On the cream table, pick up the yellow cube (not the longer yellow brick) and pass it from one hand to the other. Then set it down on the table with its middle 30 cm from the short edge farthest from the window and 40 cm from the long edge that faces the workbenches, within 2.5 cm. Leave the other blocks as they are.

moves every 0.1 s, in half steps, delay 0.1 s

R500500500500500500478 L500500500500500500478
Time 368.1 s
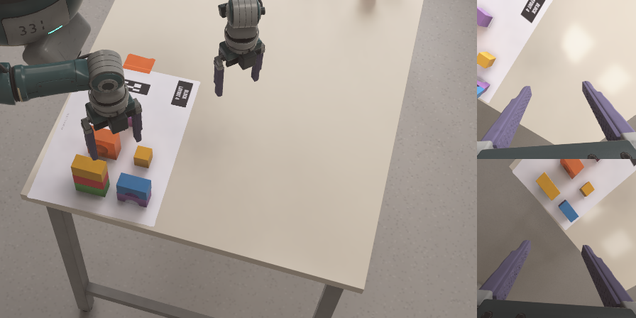C558 R458826454500600500587500549080e403768449 L518849511500600500587500549080e505792565

R505512511507510501500 L488494490492498511500
R515534526517526503500 L472486476478494524500
R522554549529544504500 L458474460468492538500
R526566572536556505500 L447460448458490550500
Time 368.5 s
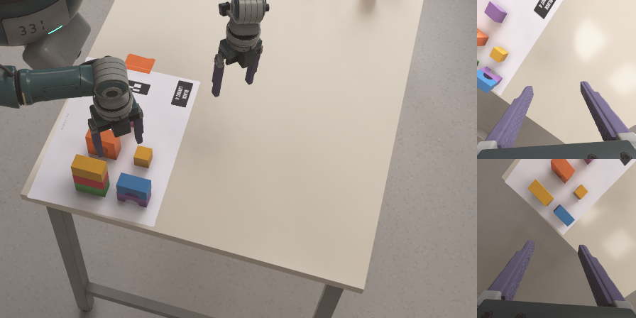C558 R461833459499599511594497533060e406773451 L513847506485598487584520551065e504792567

R525568590540562505500 L445446442452488557500
R518566609540562505500 L448434445451486558500
R513558612538556504500 L456432451455488553500
R508546601530546503500 L464438460462490545500
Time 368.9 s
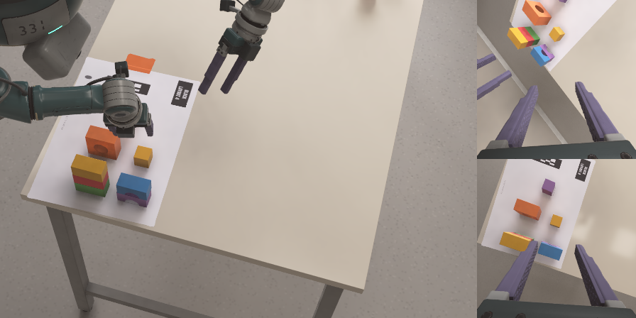C558 R465846480506592538599498490058e406785453 L502834495452575454562566543058e500800568

R502528568521530501500 L478456473475494530500
R499512530509514500500 L490480489489498514500
hold
hold
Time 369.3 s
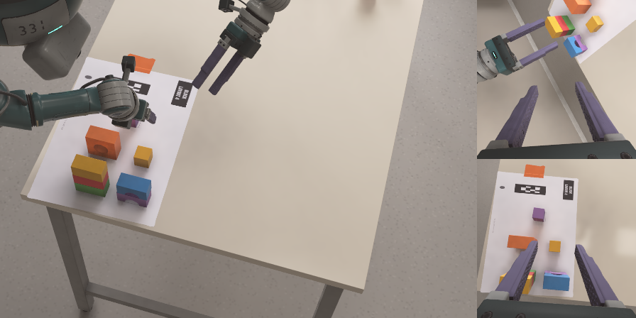C558 R465850489511589544597500476058e404790452 L500828492444562445551578536058e499803567

L500500500500500500500
hold
R500500500 L500502500
R500508500e501508502 L500510500e499512498
R500522500e501522502 L500522500e499526498
R500538500e501536502 L500536500e499538498
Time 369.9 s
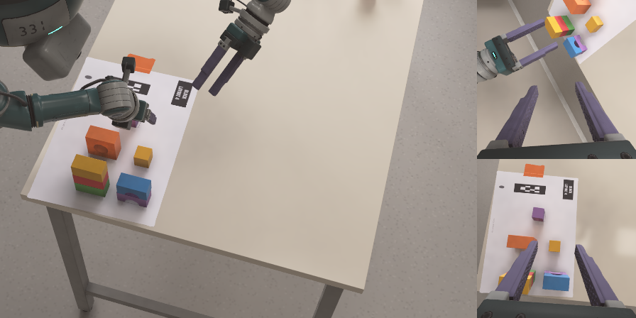C558 R465852489511589545597500476058e404792452 L500830492444562445551578536058e499806567

R500550500e501544502 L500548500e498544501
R500554500e501548502 L500554500e498546501
R500546500e501546502 L500548500e498546501
R500540500e500542500 L500542500e500542500
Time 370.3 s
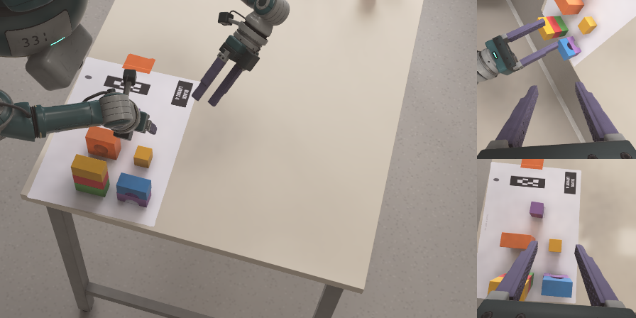C558 R465862489511589545597500476058e404801453 L500841492444562445551578536058e498815567

R500540500e500540500 L500540500e500540500
R500540500e500540500 L500540500e500540500
R500538500e500540500 L500538500e500540500
R500540500e500540500 L500540500e500540500
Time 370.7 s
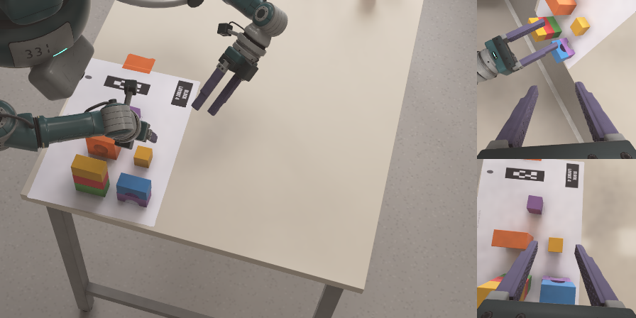C558 R465871489511589545597500476058e404810453 L500849492444562445551578536058e498824567

R500540500e500538500 L500538500e500540500
R500538500e502538499 L500538500e500540500
R500534500e502538499 L502534499e503538501
R500522500e501530497 L500524500e503530501
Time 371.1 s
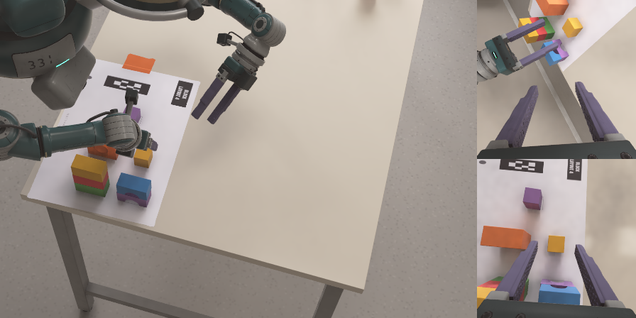C558 R465879489511589545597500476058e404818453 L500857492444562445551578536058e499832567

hold
hold
R500502500
hold
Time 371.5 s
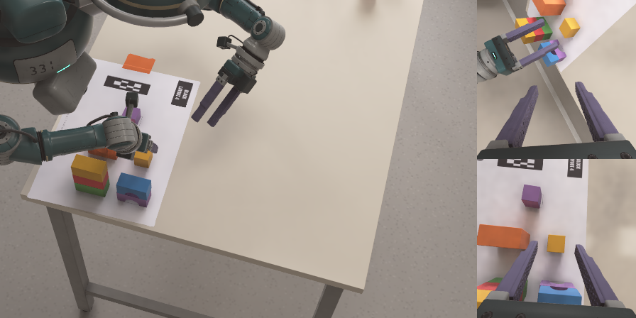C558 R465880489511589545597500476058e404820452 L500858492444562445551578536058e499834567

hold
R503530505
R504560512
R504568513
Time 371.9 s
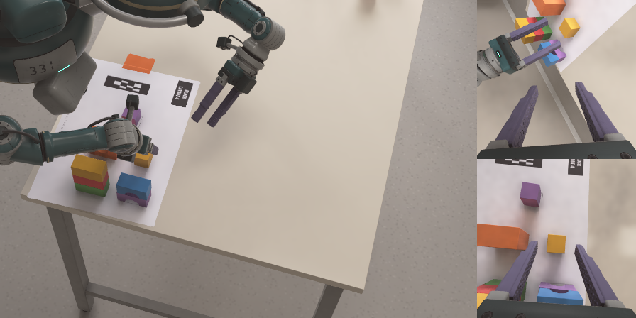C558 R466886490511589545597500476058e405823454 L500858492444562445551578536058e499834567

R503560510500500500460
R501546506500500500460
R500534504500500500460
R502518504500500500460
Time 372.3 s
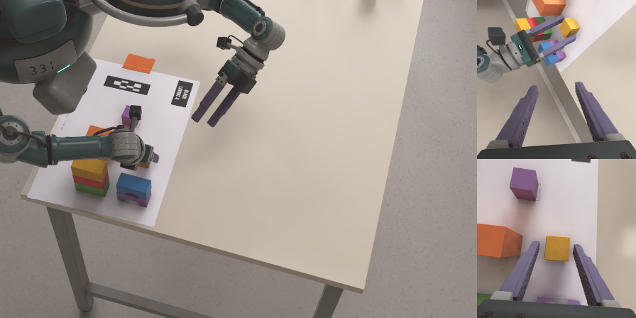C558 R466896492511589545597500476044e406828458 L500858492444562445551578536058e499834567

R501506502500500500460
R502500499500500500465
hold
hold
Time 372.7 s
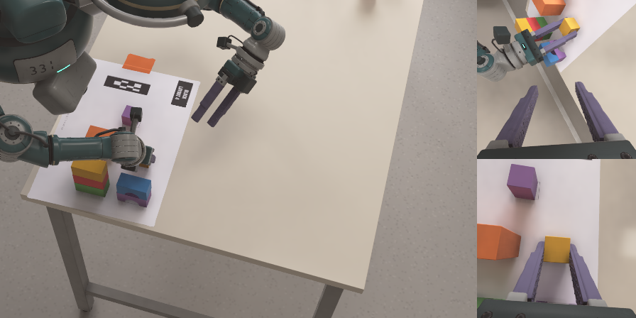C558 R466896492511589545597500476034e407828459 L500858492444562445551578536058e499834567

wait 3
R500482496
R505462493502502499500
R527444487511510490500
R549434487522518480500
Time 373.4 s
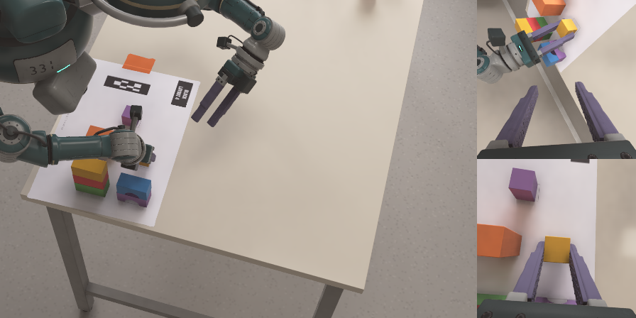C558 R467891491512588546597500475034e406826457 L500858492444562445551578536058e499834567

R567430487534528470500
R576434487540534464500
R580438485543538461500 L500500500
R581438483543538461500
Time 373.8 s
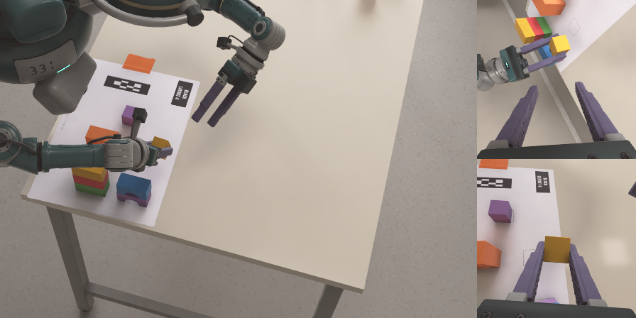C558 R481877488540570560588488455034e402829454 L500858492444562445551578536058e499834567

R569444482537534466500
R553456485529526472500
R531476491516516483500
hold
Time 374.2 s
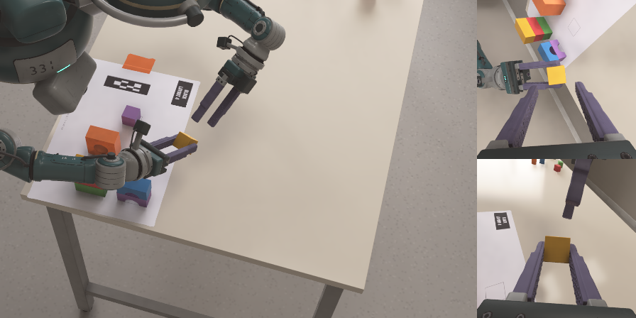C558 R494867485566543562573484434034e400834457 L500858492444562445551578536058e499834567

hold
hold
L488516481498500501500
L476532465
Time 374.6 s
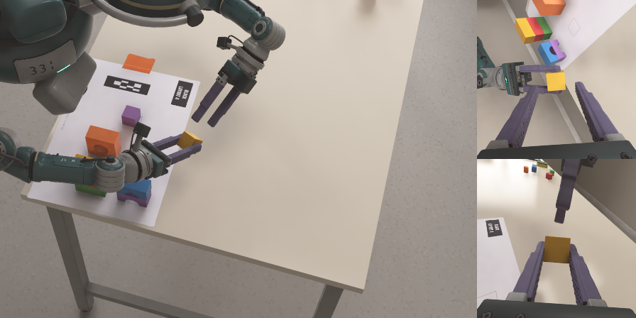C558 R495867485567541562572484432034e400835457 L500858492444562445551578536058e499834566

L469536460
L471532468498500501460
L477524476498500501460
L483518484500500500460
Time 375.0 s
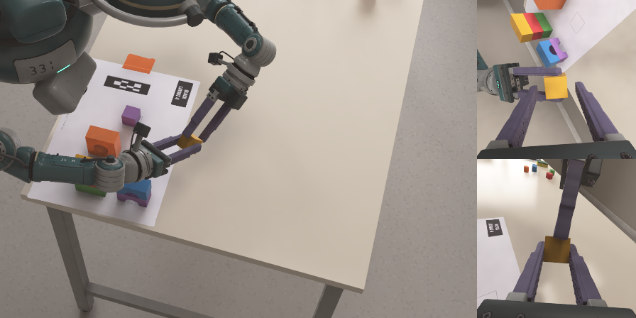C558 R495867485567541562572484433034e400835457 L493865484443561444550579535058e497839563

L491510491500500500460
L498504496500500500460
L502500499500500500464
hold
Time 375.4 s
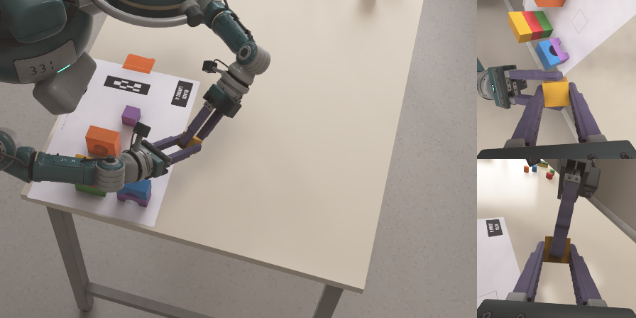C558 R495867485567541562572484432034e400835457 L492867482443561445550579535034e497839562

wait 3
R500500500500500500513
hold
hold
L500500500
hold
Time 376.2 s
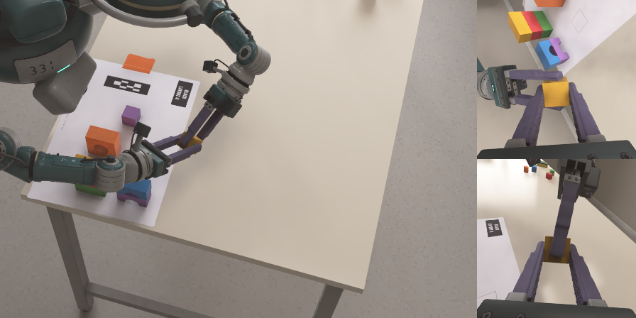C558 R495867485567541562572484433043e400835457 L492867482443561444550579535034e497839562

hold
R493494495500500500511 L508510512508500494500
R480486483 L521526530522500482500
R466476463 L536542549539502470500
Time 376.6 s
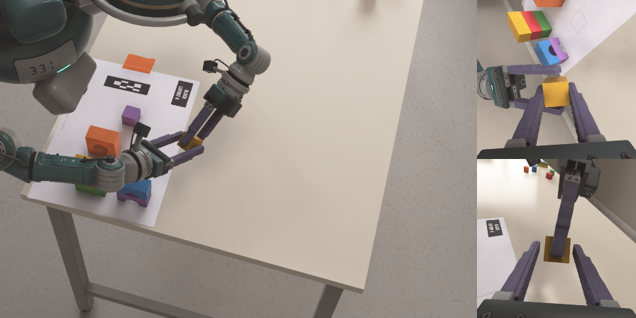C558 R494866484567541562572484433058e398834455 L493868484445565447553576538034e498837563

R454464443 L548554566552504461500
R455456431 L557558575558504456500
R465454430 L560558577557504454500
R481466447 L558556576557504456500
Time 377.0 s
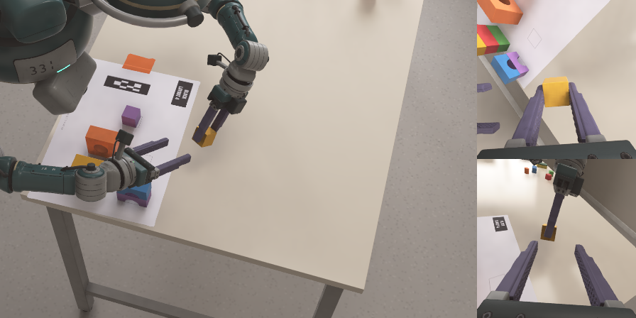C558 R485858472567542561572484432058e390831447 L503880497467591477571540558034e503829562

R492484475 L552554570552502461500
R499496494 L541552556539502470500
L528550539521502483500
L513544522507500492500
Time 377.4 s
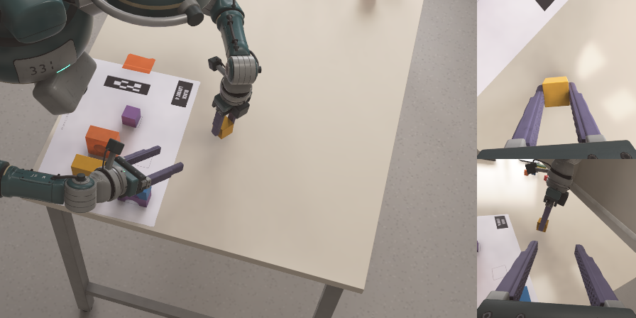C558 R483855467567541561572484432058e390829447 L513891511490599508577502564034e504830559

L505534511
L501522502
L500510500
hold
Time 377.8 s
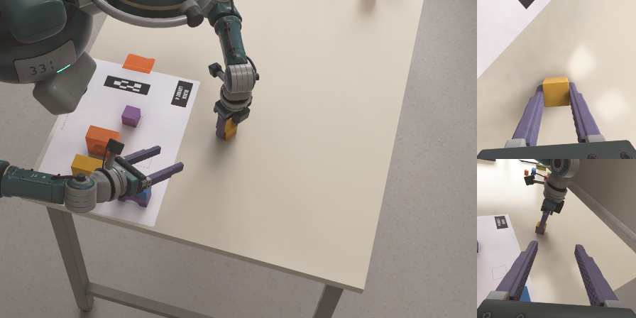C558 R483855467567541562572484432058e390829447 L514897513492599510577500564034e503831560

hold
L500500500500500500500
hold
hold
hold
L500500500500500500513
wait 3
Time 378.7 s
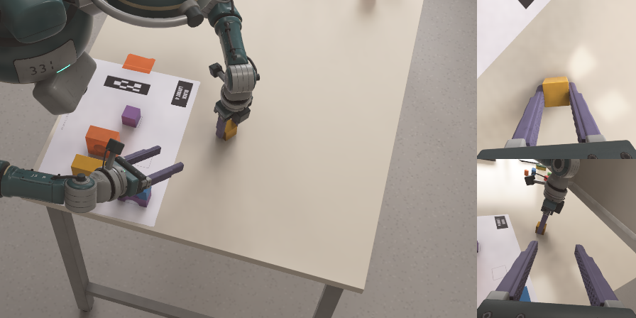C558 R483855467567541562572484432058e390830447 L514897513492599510577500564035e503831560

hold
hold
L499494498500500500533
L499474498
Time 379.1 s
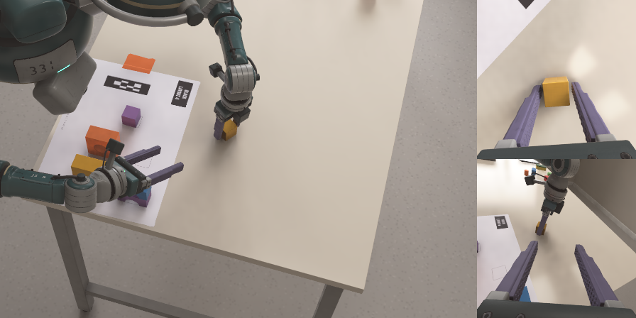C558 R483855467567541562572484432058e390830447 L514897513492599510577500564051e503831559

L504450494
L512422483
L518410469e518476469
L525420456e520478450
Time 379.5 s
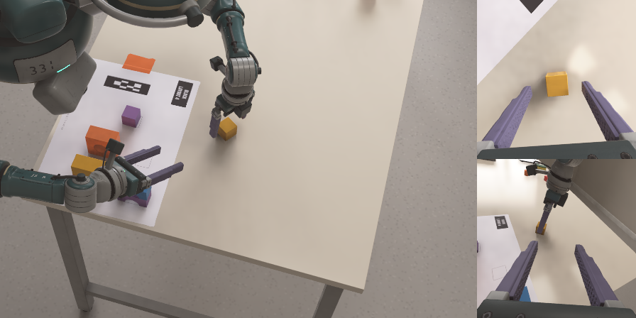C558 R483855467567541562572484432058e390829447 L516884510492599510577500564080e506827557

L525444456e516482447
L515472472
hold
hold
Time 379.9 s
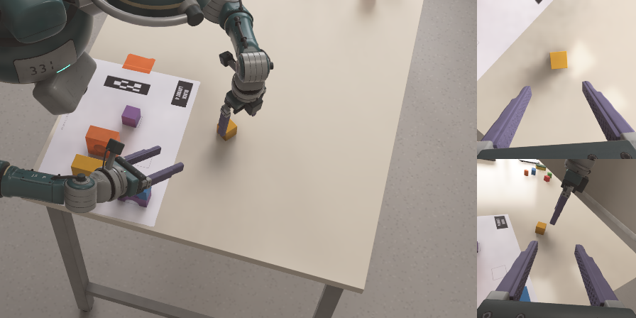C558 R483855467567541561572484432058e390830447 L520874503492599510577500564080e508825549

hold
hold
hold
hold
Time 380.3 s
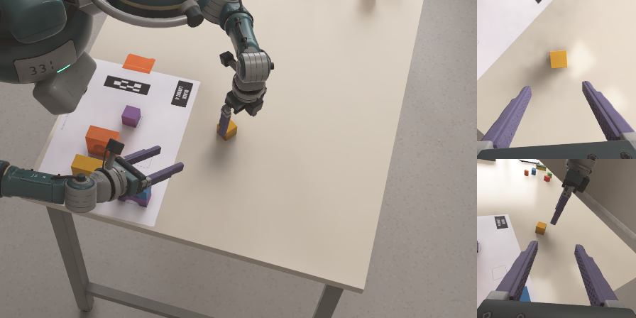C558 R483855467567541562572484432058e390830447 L520875503492599510577500564080e508825549

hold
hold
hold
hold
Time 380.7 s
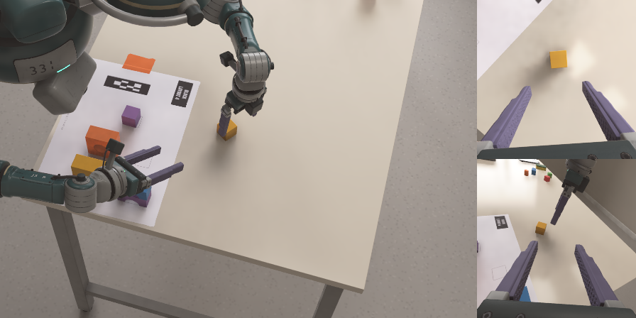C558 R483855467567541562572484432058e390830447 L520875503492599510577500564080e508825549

done
